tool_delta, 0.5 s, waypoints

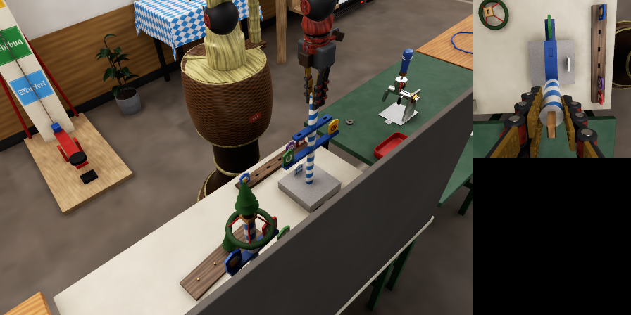R 162 610 850, 1 100 1, -62 0 78, 23. Base. Camera 1012, -7 69 72, 99 10 0

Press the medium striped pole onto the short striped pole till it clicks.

R500501511500500500477
